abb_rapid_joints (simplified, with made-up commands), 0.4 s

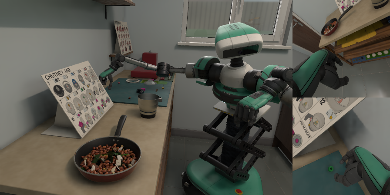R joints 91 65 -47 60 66 -72 5, 656 -574 872, 0 0 -100, 96 -27 0, 19, tips 15 23 124, 15 71 126, 6 43 74, -10 40 66, -21 39 60. L joints 43 68 4 129 82 -89 14, 475 272 912, 0 -1 -100, -90 43 0, 22, tips 15 -21 124, 15 -73 126, 6 -43 74, -10 -40 66, -21 -39 59. Torso joints 103. Base. Camera 1206 612 1244, -57 -76 -32, -81 59 3
T_ROB_R: MoveAbsJ [91.1,64.5,-47.3,60.2,66.2,-71.5,5.2], v10, fine, tool0;
T_ROB_R: g_MoveTo 18.9;
T_ROB_R: Set_thumb [15.3,23.1,124.4];
T_ROB_R: Set_index [15.0,70.8,125.5];
T_ROB_R: Set_middle [6.4,43.2,74.4];
T_ROB_R: Set_ring [-9.8,40.3,66.3];
T_ROB_R: Set_little [-21.2,39.0,59.7];
T_ROB_L: MoveAbsJ [43.3,68.5,4.5,128.7,82.1,-89.4,14.5], v10, fine, tool0;
T_ROB_L: g_MoveTo 21.7;
T_ROB_L: Set_thumb [15.5,-21.4,124.4];
T_ROB_L: Set_index [15.2,-73.0,125.8];
T_ROB_L: Set_middle [6.0,-43.2,74.2];
T_ROB_L: Set_ring [-10.2,-40.3,66.0];
T_ROB_L: Set_little [-21.3,-38.9,59.3];
Set_torso [103.4];
Set_base [0.0,0.0,0.0];

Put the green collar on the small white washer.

T_ROB_R: MoveAbsJ [86.6,65.6,-47.0,61.5,67.2,-67.6,6.7], v80, fine, tool0;
T_ROB_R: Set_thumb [15.4,22.8,124.4];
T_ROB_R: Set_index [14.4,71.1,125.6];
T_ROB_R: Set_middle [6.3,43.7,74.4];
T_ROB_R: Set_ring [-9.8,40.3,66.4];
T_ROB_R: Set_little [-20.9,38.9,60.0];
T_ROB_L: MoveAbsJ [43.2,68.5,4.5,128.8,82.1,-89.4,14.5], v10, fine, tool0;
T_ROB_L: g_MoveTo 21.9;
T_ROB_L: Set_thumb [15.4,-21.5,124.4];
T_ROB_L: Set_index [15.8,-73.4,125.7];
T_ROB_L: Set_middle [5.9,-43.6,73.8];
T_ROB_L: Set_ring [-10.2,-40.3,66.2];
T_ROB_L: Set_little [-21.2,-39.4,58.4];
Set_base [-0.1,0.0,0.0];
